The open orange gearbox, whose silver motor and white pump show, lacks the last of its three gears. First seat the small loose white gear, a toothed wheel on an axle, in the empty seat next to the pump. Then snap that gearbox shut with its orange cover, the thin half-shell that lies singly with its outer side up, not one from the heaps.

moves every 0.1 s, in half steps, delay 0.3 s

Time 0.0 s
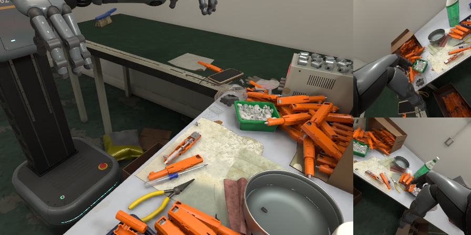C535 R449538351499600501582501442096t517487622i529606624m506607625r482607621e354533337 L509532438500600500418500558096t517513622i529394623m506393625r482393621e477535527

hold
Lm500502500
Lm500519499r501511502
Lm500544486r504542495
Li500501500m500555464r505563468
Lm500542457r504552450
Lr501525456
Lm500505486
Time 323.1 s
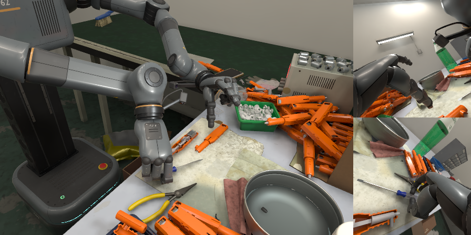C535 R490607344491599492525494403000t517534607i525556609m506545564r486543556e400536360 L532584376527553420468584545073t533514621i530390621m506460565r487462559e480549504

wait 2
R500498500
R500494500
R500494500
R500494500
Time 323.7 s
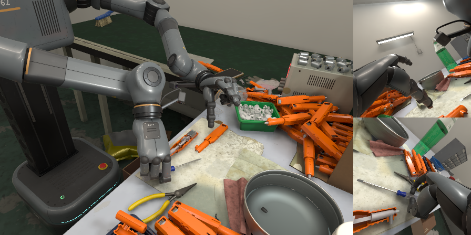C535 R490607344491599492525494403000t517534607i525556609m506545564r486543556e400536360 L532584376527553420468584545073t533514621i530390621m506460565r487462559e480549504

R500494500
R500494500
R499496502
R499496502
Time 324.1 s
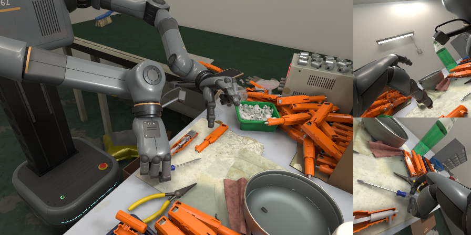C535 R490606344491599492525494403000t517534607i525556609m506545564r486543556e400535359 L532584376527553420468584545073t533514621i530390621m506460565r487462559e480549504

R500496500
hold
hold
hold
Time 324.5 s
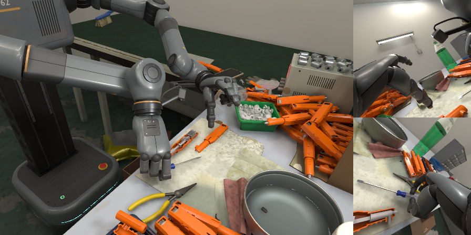C535 R490605344491599492525494403000t517534607i525556609m506545564r486543556e400535359 L532584376527553420468584545073t533514621i530390621m506460565r487462559e480549504

R500486500
R499470502
R496464505
R494466506503502503500
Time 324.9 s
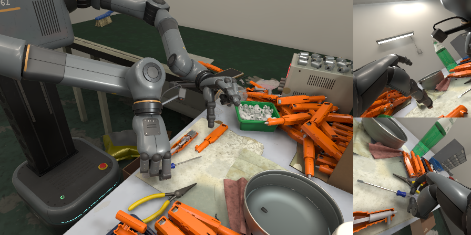C535 R490604344491599492525494403000t517534607i525556609m506545564r486543556e400534359 L532584376527553420468584545073t533514621i530390621m506460565r487462559e480549504

R490468511509506511500
R485472518514510520500
R481476525518512523500
R478476526518514523500
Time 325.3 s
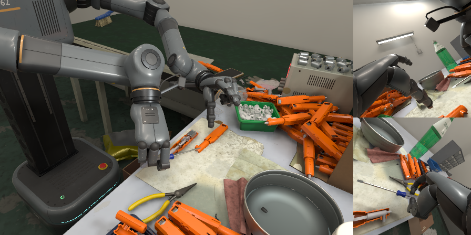C535 R488596346487599495523498403000t517534607i525556609m506545564r486543556e399531358 L532583376527553420468584545073t533514621i530390621m506460565r487462559e480549504

R478480526517512525500e523484525
R479486525517512525500e525488527
R478494526518512523500
R478502526518512523500
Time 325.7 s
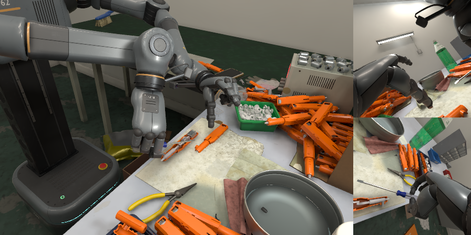C535 R483591352470595510513514402000t517534607i525556609m506545564r486543556e403528363 L532583376527553420468584545073t533514621i530390621m506460565r487462559e480549504

R479506525517512525500
R480510521516512522500
R486512516512508515500
R490514511508504509500t504512495i499486489
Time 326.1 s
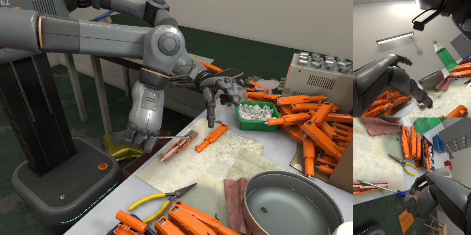C535 R478591358455586525500529404000t517534607i525556609m506545564r486543556e408529369 L532584376527553420468584545073t533514621i530390621m506460565r487462559e480549504

R494516504
R499516502
R500510500
hold
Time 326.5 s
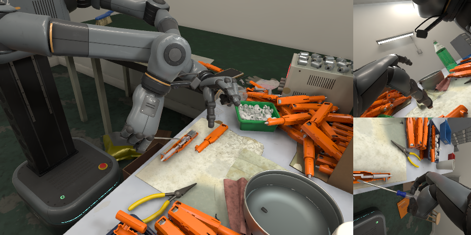C535 R475594361450580533494534406000t517534607i525556609m506545564r486543556e410532372 L532584376527553420468584545073t533514621i530390621m506460565r487462559e480549504

hold
hold
R500500500499498497500
R500502500497498497500
R500502500495498496500
